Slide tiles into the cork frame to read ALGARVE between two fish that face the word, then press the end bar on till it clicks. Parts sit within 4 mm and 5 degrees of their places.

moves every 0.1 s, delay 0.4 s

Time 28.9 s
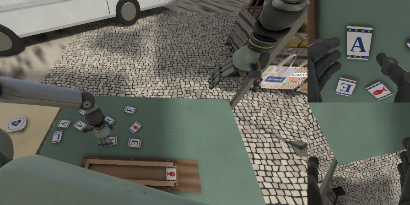C553 R570585334501600500403501524126t500425645i523574647m500574647r477574647e606497270 L433683327500600499489501599056t500538645i523464646m500464646r477464646e381560308 E514553

L501513499t500495500i500505500m500505500r500505500e504511501
L501510499
L501507499t500494499
L501505498t500499500
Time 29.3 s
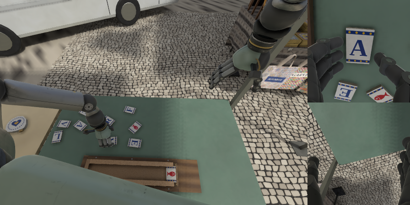C553 R570585334501600500403501524126t500425645i523574647m500574647r477574647e605497270 L434688327500600499489501599048t500533645i523468646m500468646r477468646e382563308 E514553

Lt500496499i500502500m500502500r500501500
L500500499t500501500i500501500m500501500
Lt500501500
hold
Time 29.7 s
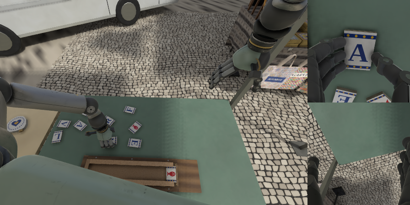C553 R570585334501600500403501524126t500425645i523574647m500574647r477574647e606497270 L434693327500600498488502599038t500528645i523472646m500472646r477472646e384566309 E514553

hold
Lt500497500i500503500m500503500r500503500
Lt500496500i500504500m500504500r500504500
Li500504500m500504500r500504500
Lt500496500i500499500m500504500r500504500
Lt500492498i500504499m500504499r500504499
Lt500484495i500508498m500508498r500508498
Lt500478490i500512496m500512496r500511496
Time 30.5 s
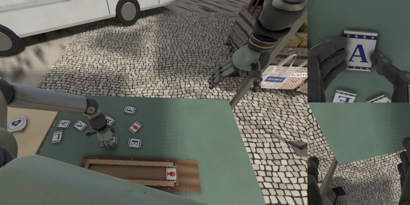C553 R570585334501600500403501524126t500425645i523574647m500574647r477574647e605497270 L434693327500600499488501599034t500527645i523475646m500475646r477475646e384567309 E514553

Lt500478491m500511496
Li500511497
Lt500479492r500511497
L500497499i500512497
L500494499
L501493499
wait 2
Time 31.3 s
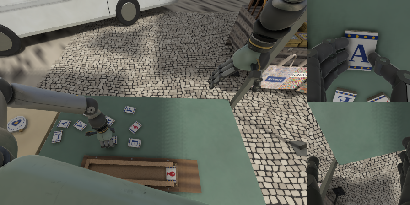C553 R570585334501600500403501524126t500425645i523574647m500574647r477574647e605497270 L434693327500600499488501599030t500524644i523476646m500476646r477476646e384566309 E514553

hold
L500495499
L501490499
L505484497501502500500
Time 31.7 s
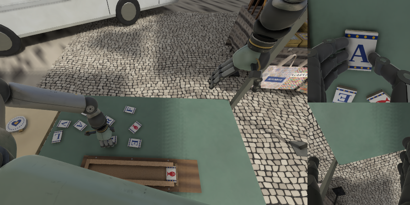C553 R570585334501600500403501524126t500425645i523574647m500574647r477574647e606497270 L434691327500600499488501599030t500524644i523476646m500476646r477476646e383566308 E514553

L511480494501506500500
L522483490500511500500
L533490486500516500500
L543495482500521500500e532505525
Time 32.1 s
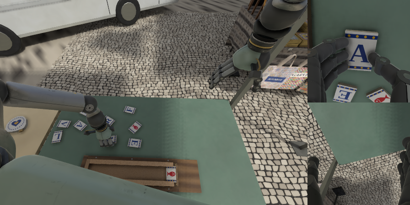C553 R570585334501600500403501524126t500425645i523574647m500574647r477574647e606497269 L434688326500600499489501599030t500524644i523476646m500476646r477476646e382565308 E514553

L551498477500526500500
L555499475500528500500
L557500474500529500500
L557499474500529500500
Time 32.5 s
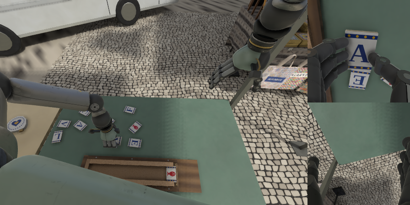C553 R570585334501600500403501524126t500425645i523574647m500574647r477574647e606497270 L445683322500600499508501600030t500524644i523476646m500476646r477476646e385564311 E514553

L556499475500529500500e565510521
L556499475500529500500e568508516
L557499475500529500500e568508510
L557499474500529500500e568509503
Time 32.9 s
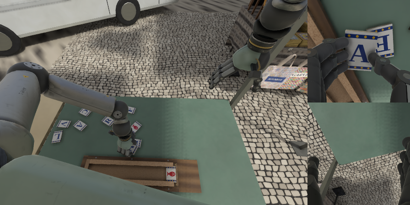C553 R570585334501600500403501524126t500425645i523574647m500574647r477574647e605497269 L469683311500600499549501587030t500524644i523476646m500476646r477476646e405568322 E514553

L557500474500529500500e567507498
L556500475500528499500e566504492
L556499475500528499500
L554499476500526500500
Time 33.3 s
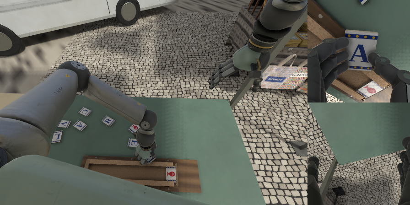C553 R570585334501600500403501524126t500425645i523574647m500574647r477574647e605497269 L494682300499600500582501558030t500524644i523476646m500476646r477476646e433572329 E514553

L553500476500522500500
L544501480500515499500
L535503483500511499500
L522508489500506500500
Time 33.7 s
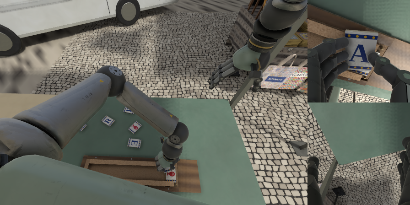C553 R569585334501600500403501524126t500425645i523574647m500574647r477574647e605497270 L519682289499600500598501518030t500524644i523476646m500476646r477476646e462575326 E514553

L512513494
L505512497500500499500
L500508499e497510497
L499504500e496508499
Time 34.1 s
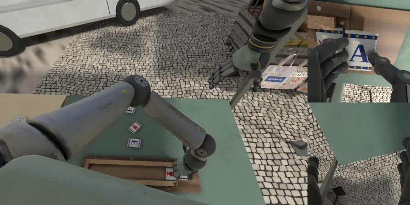C553 R569585334501600500403501524126t500425645i523574647m500574647r477574647e604497270 L537684281499600500600501496030t500524644i523476646m500476646r477476646e482576318 E514553

hold
L499499499
hold
hold
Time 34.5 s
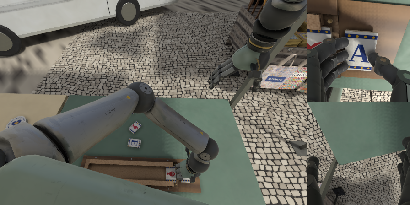C553 R569585334501600500403501524126t500425645i523574647m500574647r477574647e605497270 L539689280499600500600501496030t500524644i523476646m500476646r477476646e485580314 E514553

hold
L498499500
L497499500
hold
hold
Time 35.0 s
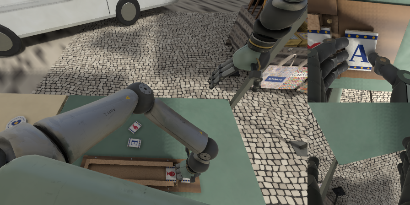C553 R569585334501600500403500524126t500425645i523574647m500574647r477574647e605497270 L539689280499600500600501496030t500524644i523476646m500476646r477476646e485581314 E514553

hold
L496502499
L494504498500501500500
L493504498
L492503499
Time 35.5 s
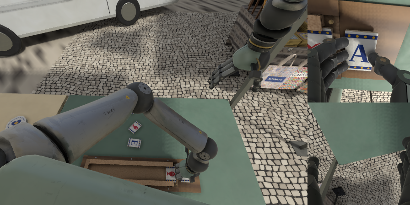C553 R569585334501600500403501524126t500425645i523574647m500574647r477574647e605497270 L539689280499600500600501496030t500524644i523476646m500476646r477476646e485581314 E514553

L491502499
L490501499
L489501500
L488501500
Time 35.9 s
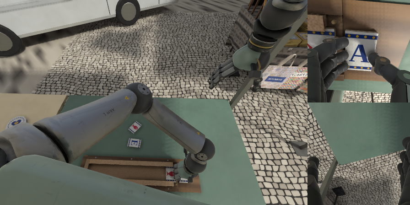C553 R569585334501600500403501524126t500425645i523574647m500574647r477574647e605497270 L537690280499600500600501495030t500524644i523476646m500476646r477476646e484581314 E514553

L487501500
L485501500
L484501501
L483500500
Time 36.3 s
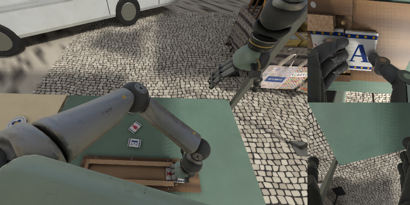C553 R569585334501600500403500524126t500425645i523574647m500574647r477574647e605497270 L533691280499600500600501495030t500524644i523476646m500476646r477476646e481582316 E514553

L482500500
L483500500
L486500500
L490500499
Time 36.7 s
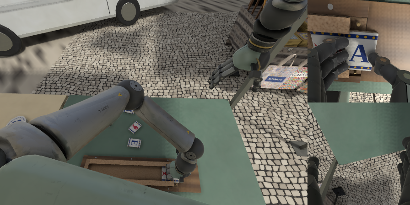C553 R569585334501600500403500524126t500425645i523574647m500574647r477574647e605497270 L527691280499600500600501495030t500524644i523476646m500476646r477476646e477582318 E514553

hold
L498500499
hold
hold
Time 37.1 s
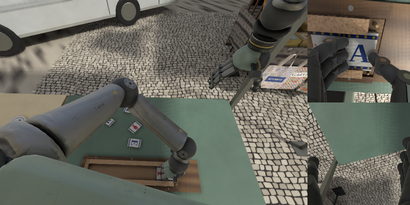C553 R569585334501600500403501524126t500425645i523574647m500574647r477574647e605497270 L521691281499600500600501495030t500524644i523476646m500476646r477476646e472581320 E514553

L499499499t500482493i500509497m500509497r500509497
L498498499t500494497i500501499m500501499r500501499
L499494500t500508500i500491500m500491500r500491500
L499490500t500514501i500488500m500488500r500488500
L494485501
L487482503
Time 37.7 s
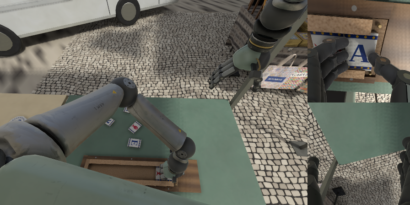C553 R569585334501600500403501524126t500425645i523574647m500574647r477574647e605497270 L521691281499600500600501495030t500524644i523476646m500476646r477476646e472581321 E514553

L476485507500499500500
L465490510
L452496513500498500500
L444499516
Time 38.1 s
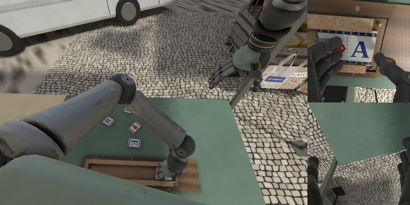C553 R569585334501600500403500524126t500425645i523574647m500574647r477574647e605497270 L519686281499600500600501495052t500535645i523465646m500465646r477465646e470579322 E514553

L439499517500498500500
L438499517500497500500e427491503
L439499517e420493495
L438500517500498500500e423489488
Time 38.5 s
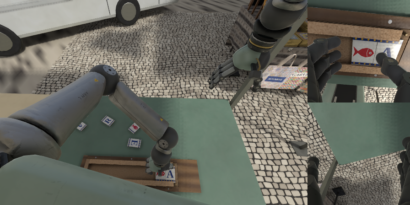C553 R569585334501600500403500524126t500425645i523574647m500574647r477574647e605497270 L502683286499600500600501497056t500537645i523464646m500464646r477464646e457575328 E514553

L438500517500497500500e422486480
L439499518500497500500e417493465
L438499519500498500500e420494455
L436500518500498500500e430491450
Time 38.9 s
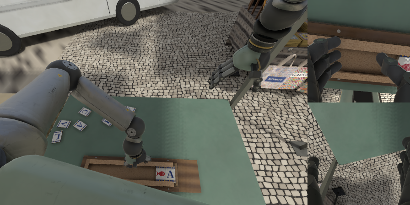C553 R570585334501600500403501524126t500425645i523574647m500574647r477574647e605497269 L475683295499600500600501500056t500537645i523464646m500464646r477464646e426571329 E514553

L438500518500498500500e443486452
L438499518500498500500e456482456
L439499518500498500500
L439500518501497501500
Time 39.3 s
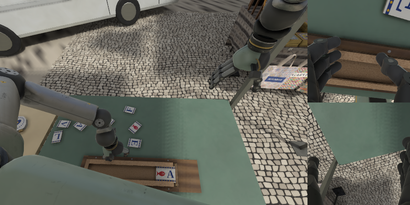C553 R570585334501600500403501524126t500425645i523574647m500574647r477574647e606497269 L448683303499600500600501504056t500537645i523464646m500464646r477464646e391567315 E514553

L441500518
L439499518500498500500
L439499518500497500500
L439499518
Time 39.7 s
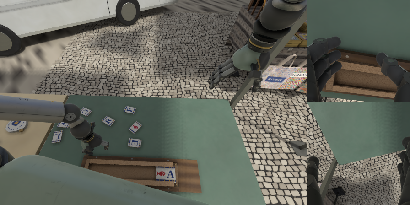C553 R570585334501600500403501524126t500425645i523574647m500574647r477574647e606497270 L421683312500600500600501508056t500537645i523464646m500464646r477464646e370560294 E514553

L440499517500498500500
L440499518500497500500
L440499518
L444499517501498501500
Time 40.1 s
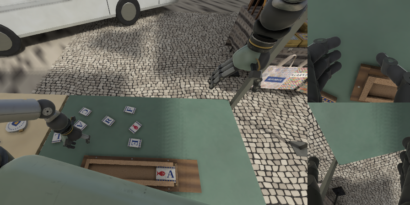C553 R570585334501600500403501524126t500425645i523574647m500574647r477574647e606497270 L393683321499600500599501512056t500537645i523464646m500464646r477464646e363555281 E514553

L451499515501498501500
L462499511
L474499507500499501500
L485499503
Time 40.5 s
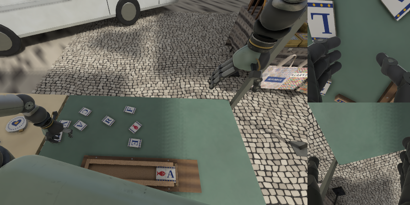C553 R570585334501600500403501524126t500425645i523574647m500574647r477574647e606497270 L366683329500600499599500514056t500537645i523464646m500464646r477464646e361554278 E514553

L494498501
hold
hold
hold
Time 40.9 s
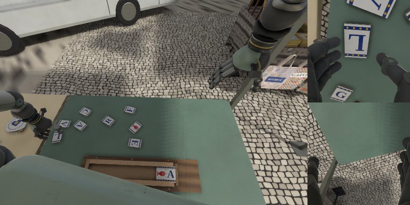C553 R570585334501600500403501524126t500425645i523574647m500574647r477574647e606497270 L351683334499600500599501517056t500537645i523464646m500464646r477464646e363556281 E514553

hold
hold
hold
L502498498
hold
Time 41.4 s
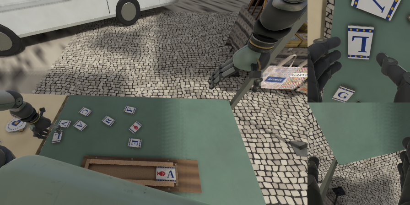C553 R570585334501600500403501524126t500425645i523574647m500574647r477574647e606497270 L350683334499600500599501517056t500537645i523464646m500464646r477464646e363556282 E514553

hold
L501499499
hold
L501503499t500496500i500503501m500503501r500503501
L500510499t500495500i500505500m500505500r500505500
L500515499500499500500t500495500i500505500m500505500r500505500
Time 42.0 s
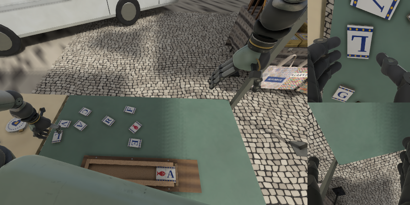C553 R570585334501600500403501524126t500425645i523574647m500574647r477574647e606497270 L351683334499600500599501517056t500537645i523464646m500464646r477464646e363556282 E514553

L500516499t500495500i500505500m500505500r500505500
L500514499t500495500i500505500m500505500r500505500
L500510499t500497499i500501500m500501500r500501500
L501506498t500489497i500505499m500505499r500505499
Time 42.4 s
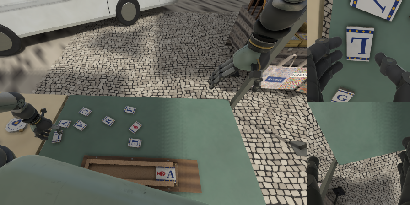C553 R570585334501600500403501524126t500425645i523574647m500574647r477574647e606497270 L351686334499600500599501517050t500534645i523467647m500467647r477467647e364557283 E514553

L500504498t500499500i500501500m500501500r500501500
L500502499t500493498i500504499m500504499r500504499
L501500499t500503501i500500501m500500501r500500501
hold
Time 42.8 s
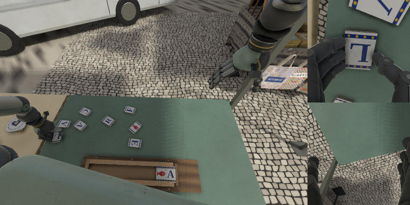C553 R570585334501600500403501524126t500425645i523574647m500574647r477574647e606497270 L351692334499600499598501517041t500530645i523471646m500471646r477471647e366561286 E514553

Lt500505502
hold
Lt500504502
Lt500502502i500502500m500502500r500502500
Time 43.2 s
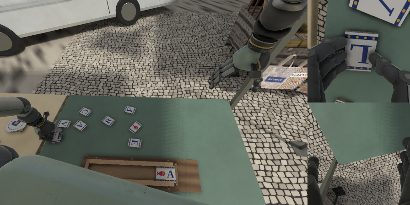C553 R570585334501600500403501524126t500425645i523574647m500574647r477574647e606497270 L350693334499600500598501518034t500525644i523474646m500474646r477474646e366562287 E514553

Lt500497501i500505500m500505500r500506500
Lt500498499i500502499m500502499r500502499
Lt500490497i500506498m500506498r500506498
Lt500482494i500509497m500509497r500509497
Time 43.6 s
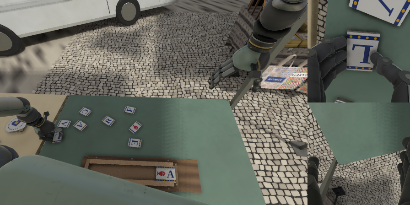C553 R570585334501600500403501524126t500425645i523574647m500574647r477574647e606497270 L350693335499600500598501518037t500528645i523473647m500473647r477473647e366562287 E514553

Lt500476491i500513497m500513497r500513497
Lt500475490r500513496
Lm500513496
L501500498r500513496
L501497498t500477491m500512496
L501493498
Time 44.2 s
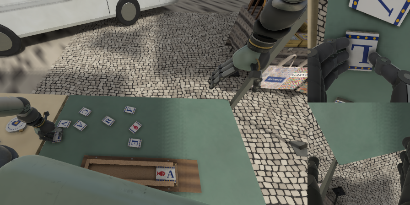C553 R570585334501600500403501524126t500425645i523574647m500574647r477574647e606497270 L350693335499600500598501518030t500525644i523477646m500477646r477477646e366562287 E514553

L501493499t500478492i500511497r500512497
hold
Lm500511497r500511497
Lt500479493
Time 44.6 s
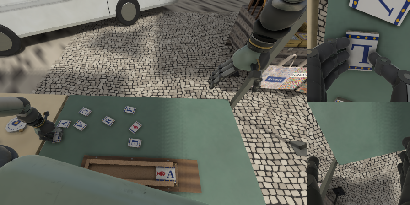C553 R570585334501600500403501524126t500425645i523574647m500574647r477574647e606497270 L350693334499600500598501517030t500525644i523477646m500477646r477477646e366561287 E514553

L500498499
L500495499t500480493i500510497m500510497
L501491499t500481493r500510497
L506485498500498500500t500482493i500509497
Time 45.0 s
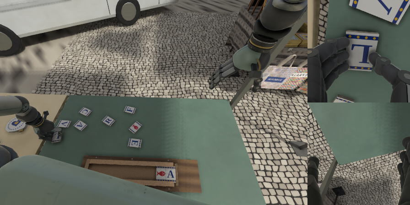C553 R570585334501600500403501524126t500425645i523574647m500574647r477574647e606497270 L350691334499600500598501517030t500525644i523477647m500477646r477477647e366561286 E514553

L511480496500495500500t500482494m500509497
L522482492500490500500r500509497
L534488489500485500500t500483494
L547494486500479500500
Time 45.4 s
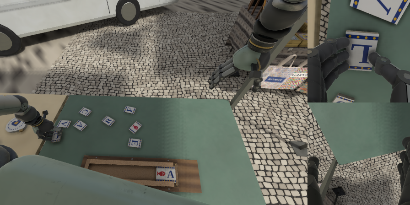C553 R570585334501600500403501524126t500425645i523574647m500574647r477574647e606497270 L350690334499600500598501517030t500525645i523477647m500477647r477477647e365560285 E514553

L556497484500474500500
L561499482500472500500
L565499481500470500500
L565499480500470500500
